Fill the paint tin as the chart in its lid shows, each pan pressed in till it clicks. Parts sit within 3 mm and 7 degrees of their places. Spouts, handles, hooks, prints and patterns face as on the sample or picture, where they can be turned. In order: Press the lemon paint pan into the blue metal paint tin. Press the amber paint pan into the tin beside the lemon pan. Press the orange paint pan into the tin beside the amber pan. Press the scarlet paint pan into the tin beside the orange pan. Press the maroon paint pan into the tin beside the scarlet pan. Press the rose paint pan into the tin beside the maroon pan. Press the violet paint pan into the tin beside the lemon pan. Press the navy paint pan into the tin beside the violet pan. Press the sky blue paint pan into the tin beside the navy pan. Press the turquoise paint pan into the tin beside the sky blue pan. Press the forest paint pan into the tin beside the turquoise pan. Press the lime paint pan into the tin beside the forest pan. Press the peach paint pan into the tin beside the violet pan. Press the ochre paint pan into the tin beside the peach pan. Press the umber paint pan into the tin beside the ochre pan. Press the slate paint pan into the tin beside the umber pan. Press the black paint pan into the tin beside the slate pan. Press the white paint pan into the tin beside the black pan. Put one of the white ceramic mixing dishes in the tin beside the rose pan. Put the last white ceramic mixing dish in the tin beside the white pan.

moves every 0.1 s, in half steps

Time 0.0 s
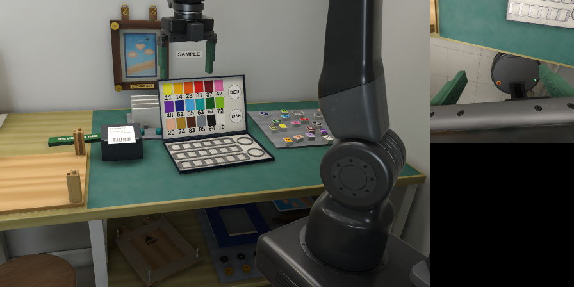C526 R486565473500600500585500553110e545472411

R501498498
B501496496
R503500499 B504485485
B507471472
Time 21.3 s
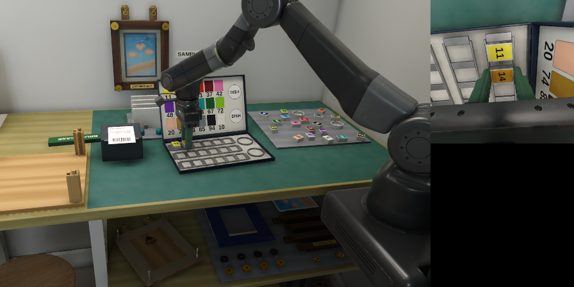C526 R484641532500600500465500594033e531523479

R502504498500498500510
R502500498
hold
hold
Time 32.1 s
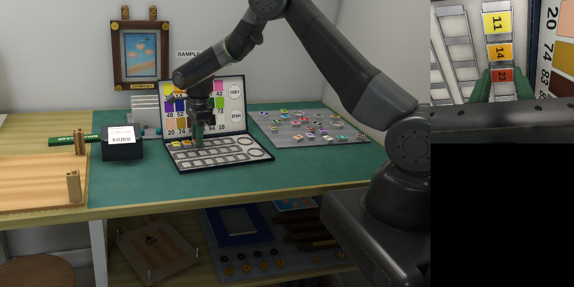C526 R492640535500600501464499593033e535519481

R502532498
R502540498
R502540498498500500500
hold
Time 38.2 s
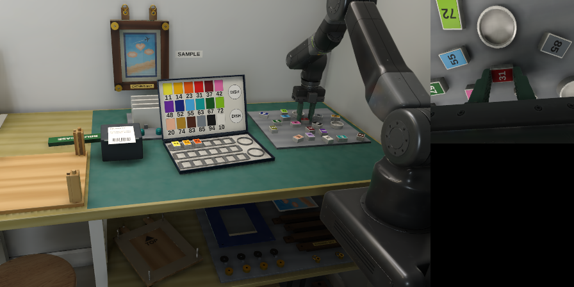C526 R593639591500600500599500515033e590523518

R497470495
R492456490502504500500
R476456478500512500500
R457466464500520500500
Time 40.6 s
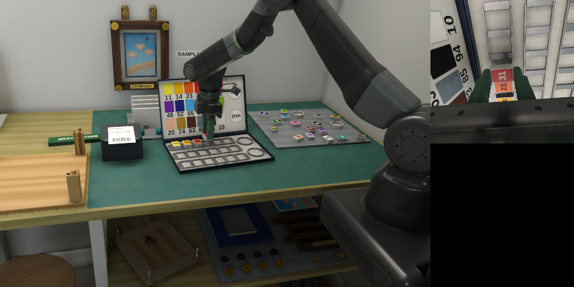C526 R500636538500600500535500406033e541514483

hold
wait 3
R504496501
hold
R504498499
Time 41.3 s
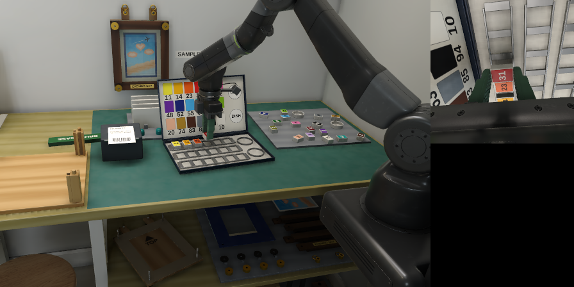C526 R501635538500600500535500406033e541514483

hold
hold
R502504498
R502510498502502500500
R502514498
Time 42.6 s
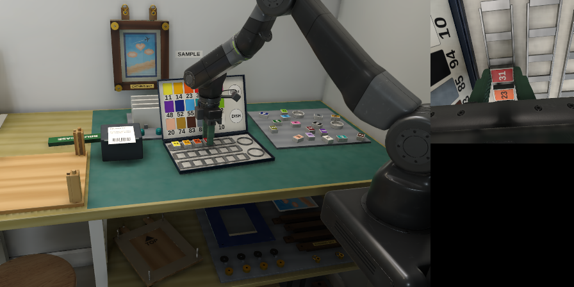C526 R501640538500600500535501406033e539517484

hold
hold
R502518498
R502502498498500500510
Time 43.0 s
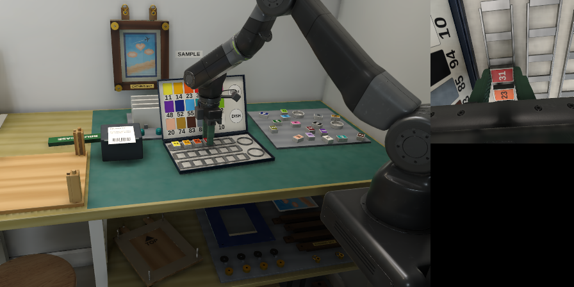C526 R501640538500600500535500406033e539517484

R502498498
hold
hold
R502496498
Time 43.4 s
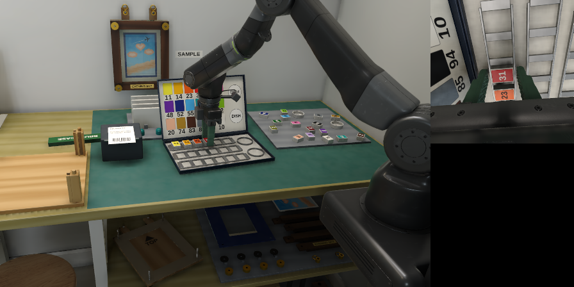C526 R501641538500600500535500406043e539517484

R502490498
R504484499
R508468500
R514456503
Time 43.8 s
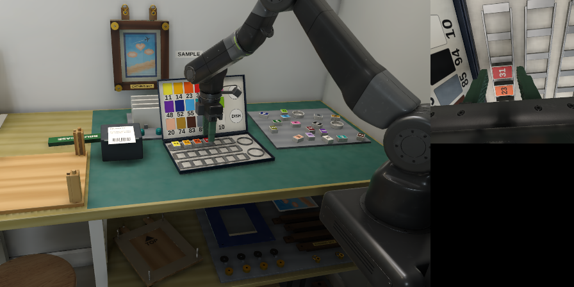C526 R502636538500600500535500406043e541514483

R533456509
R557464519500502500500
R584478528
R603490533500502500500
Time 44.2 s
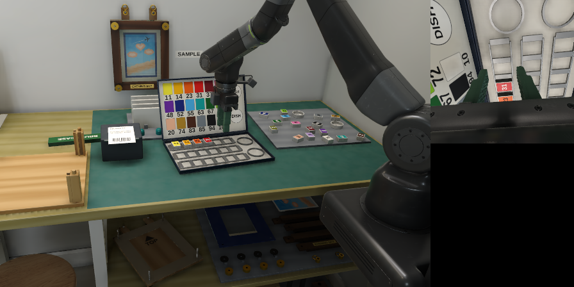C526 R516629543500600500534500406043e549508484

R615496537
R621498538500502500500
R622500541500504500500
R620500540
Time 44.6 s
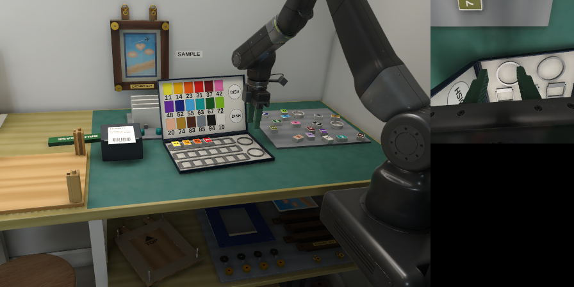C526 R542629552499600499531500405043e562504491

R620498540502502498500
R623498539502502498500
R623502539500504498500
R620504540
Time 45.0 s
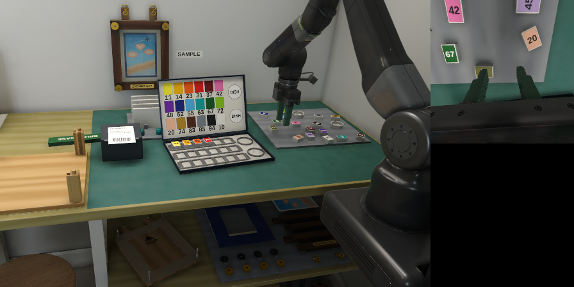C526 R569630561500600500530500404043e576503498

R614508539500502500500
R607512535500502500500
R588512527
R567510521500502498500
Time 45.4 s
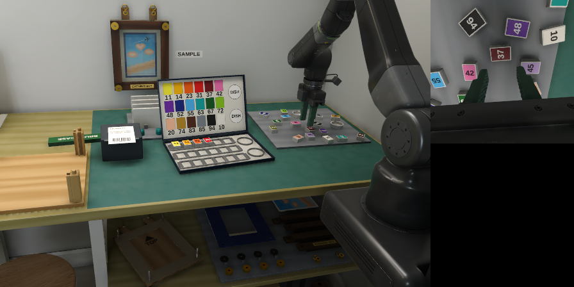C526 R590632569500600500528500404043e588505505

R540506513
R518502504
R504500499
hold
hold
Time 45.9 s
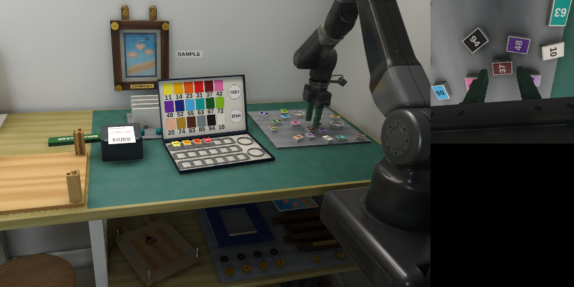C526 R594633570500600500528500404043e591507506

hold
hold
R498500498
hold
R498498498
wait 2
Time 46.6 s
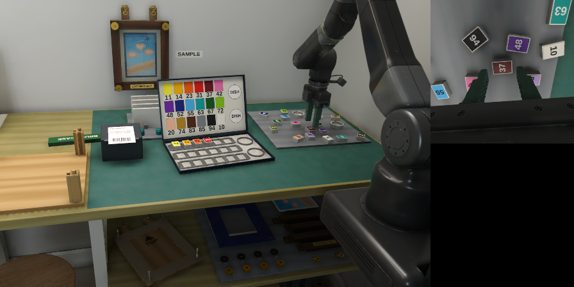C526 R594633570500600500528500404043e591507506

R500508498
R500516498
R500524500
R500526500
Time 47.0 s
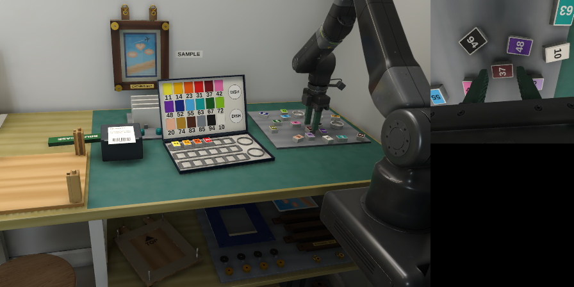C526 R594638570500600500528500404043e590509508

R500520498
R500512498500502500460
R500504498500502500460
R500500498502500500460
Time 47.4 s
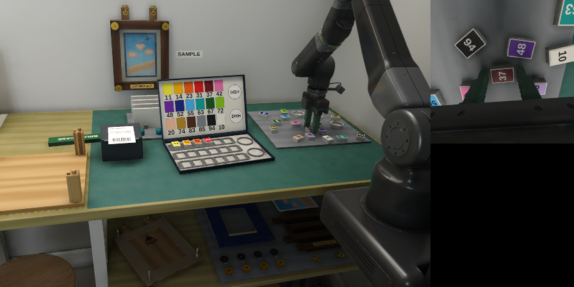C526 R594640570500600500527500404039e590511510

hold
R500498498500500500467
hold
hold
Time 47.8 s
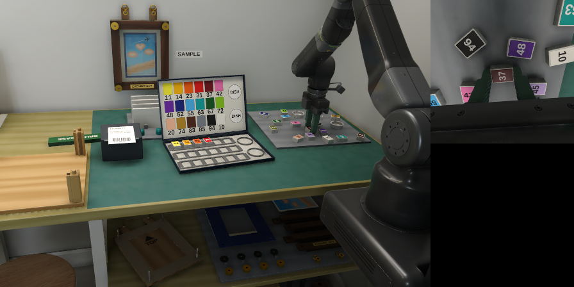C526 R594640570500600500527500404033e590511510

R500494498
R500486498
R495470497
R487458495
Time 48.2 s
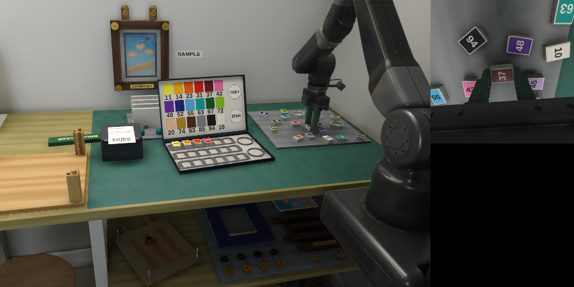C526 R593637570500600500527500404033e590509508

R466456486500498500500
R443464477
R415478469500498500500
R392492462
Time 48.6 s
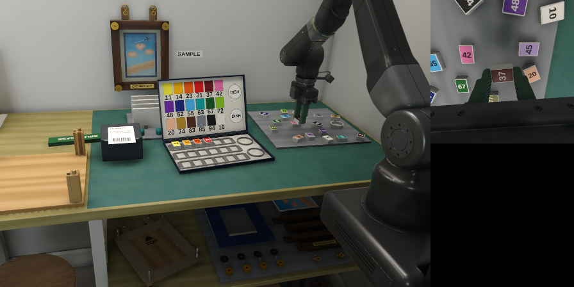C526 R578629565500600500529500404033e584503502

R378498457500496500500
R375500454
R372500456500496502500
R372500456500496502500
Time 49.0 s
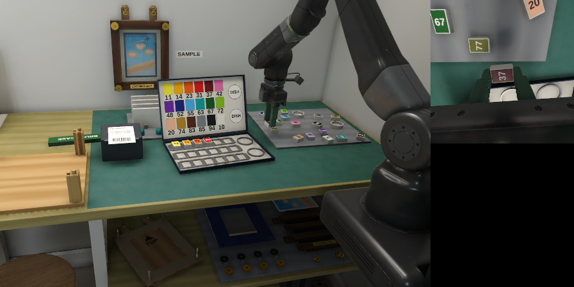C526 R553630556501600500531500405033e569503495

R374502456500496502500
R377508455
R378514457500498502500
R386518459500496500500
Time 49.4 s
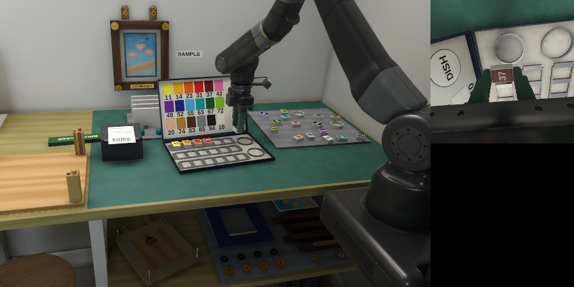C526 R522632546500600500533500406033e554507488

R409518466
R434516475500498502500
R462508486
R483504492
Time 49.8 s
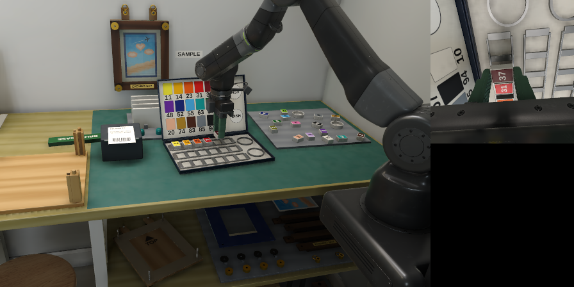C526 R509635541500600500535500406033e545512485

hold
R500498500
hold
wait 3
R504498499
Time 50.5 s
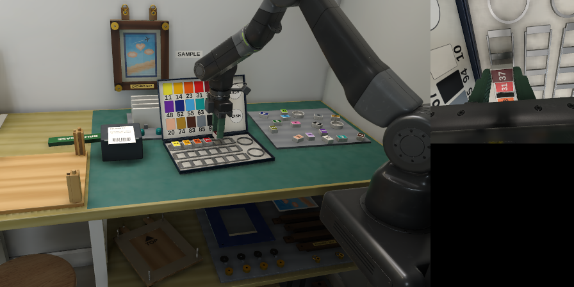C526 R509636541500600500535500406033e545512485

hold
R504498499
hold
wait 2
R500502498
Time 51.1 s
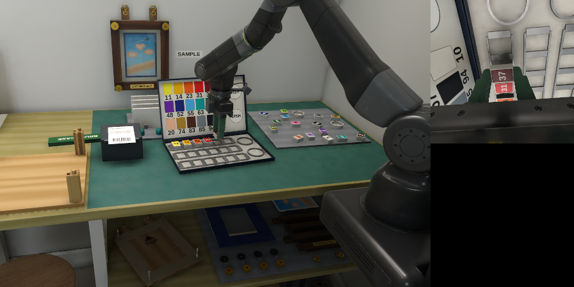C526 R509636541500600500535500406033e545512485

R500508498
R500514498
R502516498
R502514498
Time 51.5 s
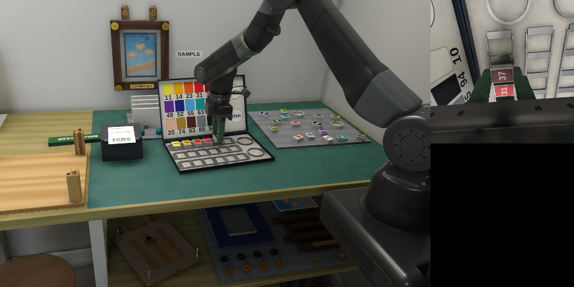C526 R509638541500600500535500406033e544514486

R502512498
R502516498
R502520498
R502526498
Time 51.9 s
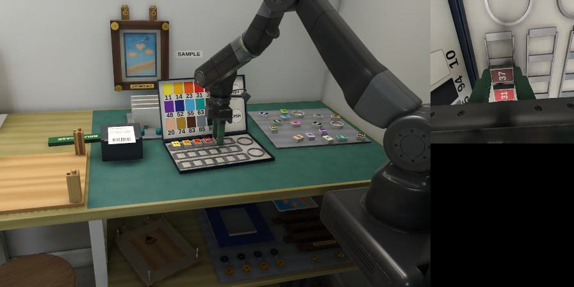C526 R509641541500600500535500406033e543515487

R502534498
hold
R502536498
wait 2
R502518498
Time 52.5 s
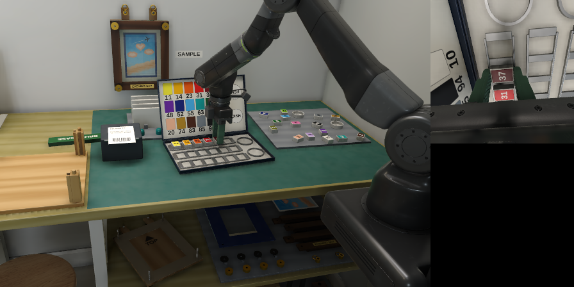C526 R509641541500600500535500406033e543516487

R502502498500500500510
R502498498
hold
hold
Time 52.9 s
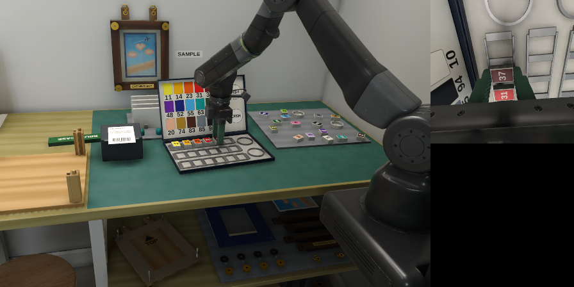C526 R509641541500600500535500406033e543515487

hold
hold
R502496498
R502492498
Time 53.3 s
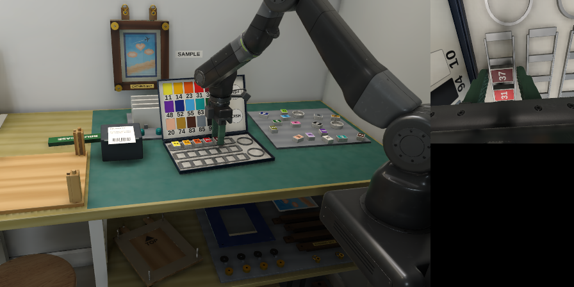C526 R509641541500600500535500406043e543515487

R502484498
R506468501500498500500
R514454503500494500500
R535454508500484500500
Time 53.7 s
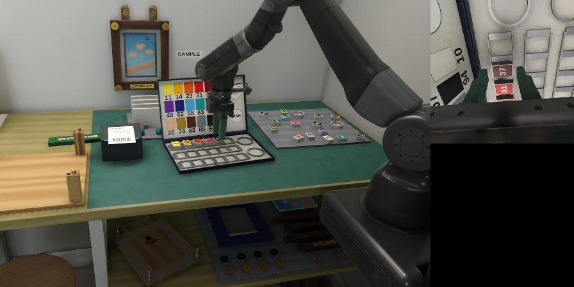C526 R510634542500600500537500407043e546511485

R556464516500472500500
R584478526500458500500
R603490537500448500500
R613498545500442500500
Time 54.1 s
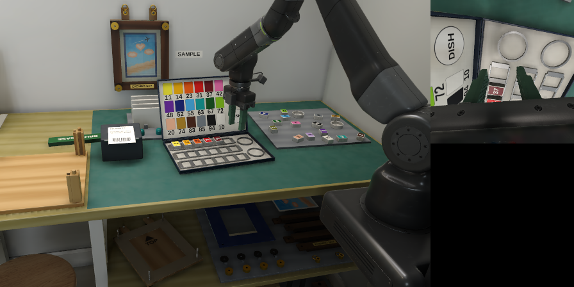C526 R527629547500600500563500422043e556505488

R616500550500440500500
R617498556500438500500
R614498560500438498500
R611502563500438498500
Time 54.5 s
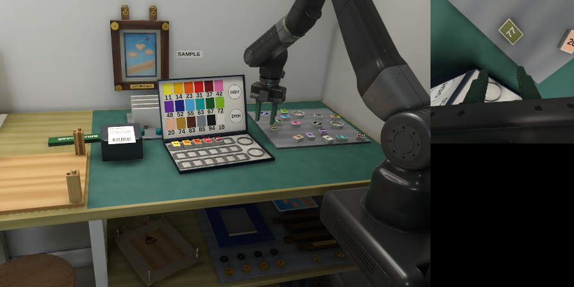C526 R549629558499600500588500453043e569505496

R606506566500438500500
R602510569500440500500
R593510569502444498500
R574512557502454498500
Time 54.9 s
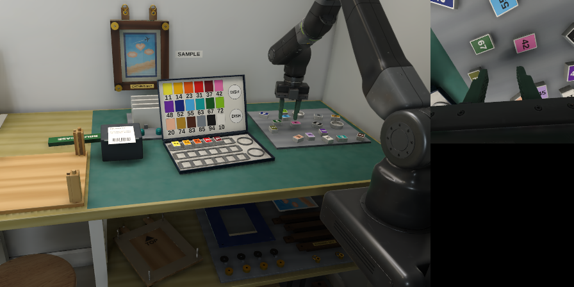C526 R572631573500600499600500497043e581510507

R554510542500466500500
R532506523500480500500
R514502509502490498500
R503498503
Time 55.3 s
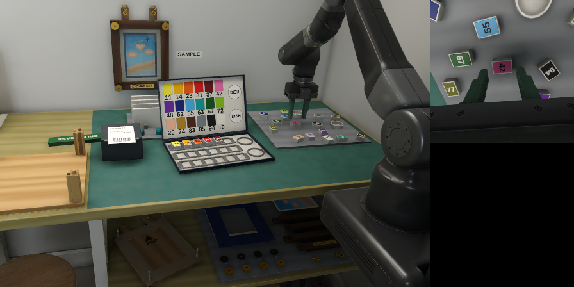C526 R583633582500600500598500520043e585514511

hold
R500500500500500500500
hold
hold
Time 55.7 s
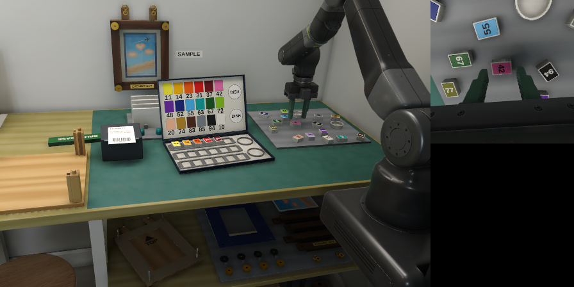C526 R583633582500600500598500521043e585514511

R500506498
R498516498
R498524498
R500524498
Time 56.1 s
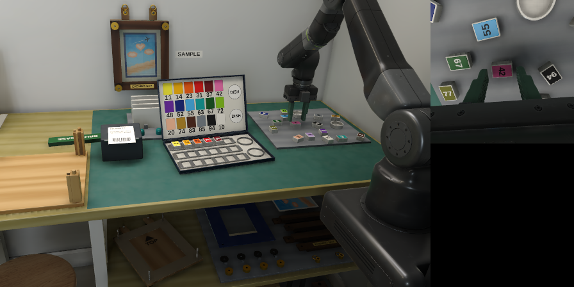C526 R583637582500600500598500521043e585516512

R500520498
R500512498500502500460
R500504498500502500460
R500500498500500500460
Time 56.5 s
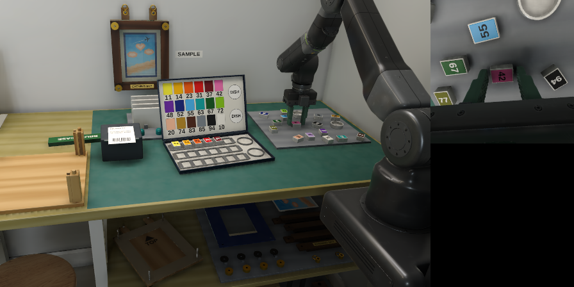C526 R583640582500600500598500520043e584518514

hold
hold
R500498498500500500490
R500498498500500500490
R500494498500500500490
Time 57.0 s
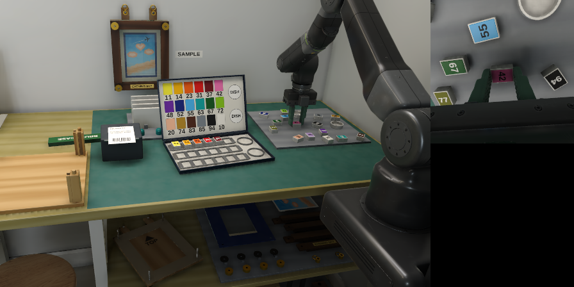C526 R583640582500600500598500520033e584518514

R500486498
R497470495500496500500
R490456490500490500500
R473456474500476500500
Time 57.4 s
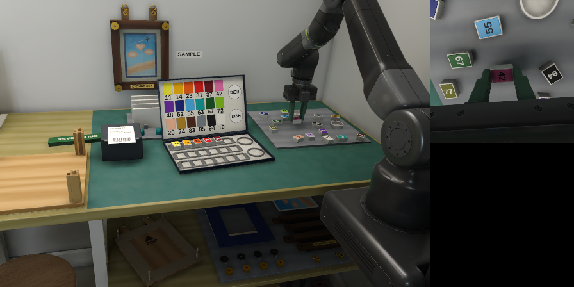C526 R582634581500600500597500523033e584514511

R452466457500460500500
R429480440500440500500
R410492425500424500500
R396498422500416500500
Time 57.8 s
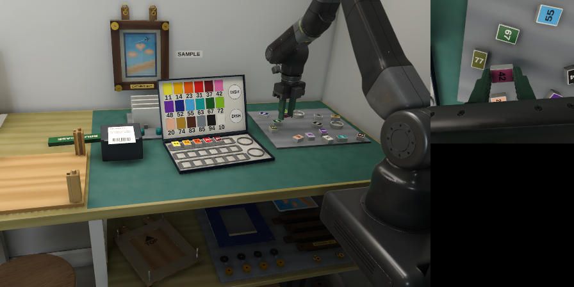C526 R570630571500600500583500556033e576507502

R388500422500412500500
R383502427500412502500
R381508435498412502500
R383514444498414500500
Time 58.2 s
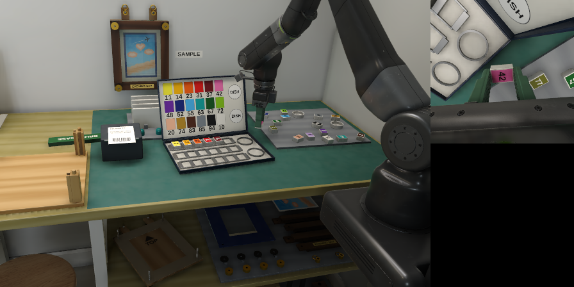C526 R544630555500600500530500595033e563505493

R388518451500418500500
R408518464500434502500
R431516477500452502500
R460510487500470502500
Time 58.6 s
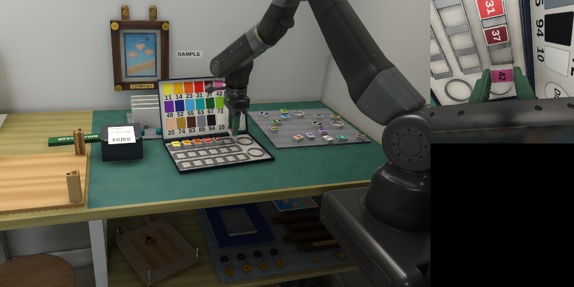C526 R520635545501600500471500596033e551510488

R481504494500486502500
R497500497
hold
R502498498502500500500
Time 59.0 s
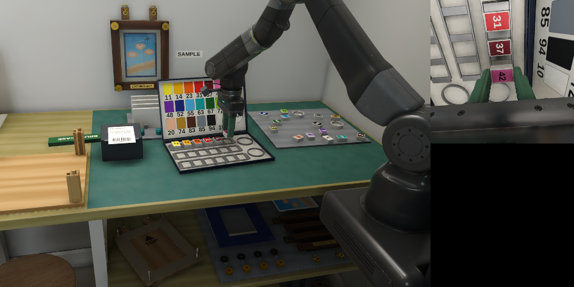C526 R517635544500600500465500594033e549510488

R502498498
hold
hold
R502504498
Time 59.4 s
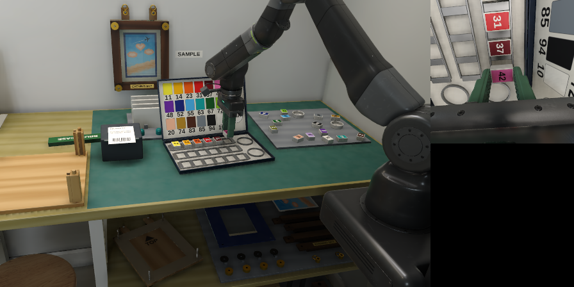C526 R517636544500600500465500594033e549510487

R502510498
R502514498
R502514498
R502512498
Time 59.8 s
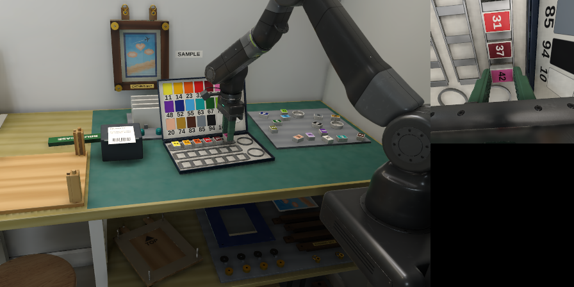C526 R517639544500600500465500594033e548512488

R502512498
R500516500
R500520500
R502528498
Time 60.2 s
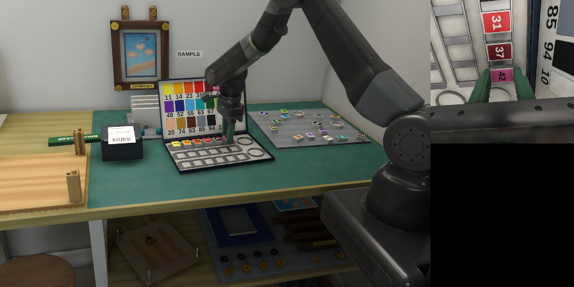C526 R517640544500600501465499594033e547513489

R502536498
R502538498
hold
hold
R502518498
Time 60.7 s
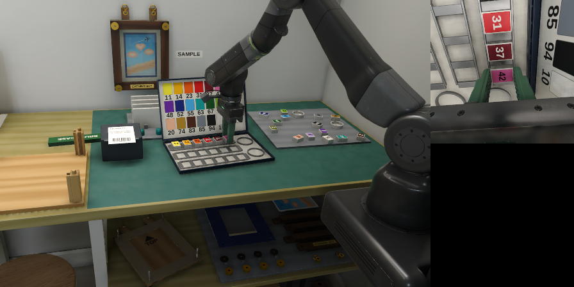C526 R517641544500600501465499594033e547514490

R502502498498500500510
R502498498
hold
hold
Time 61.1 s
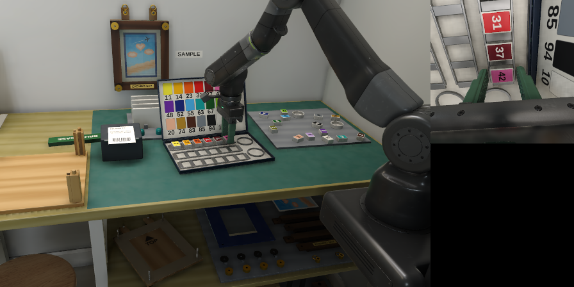C526 R517641544500600500465500594043e548514489

hold
R502492498
R502484498
R506468499
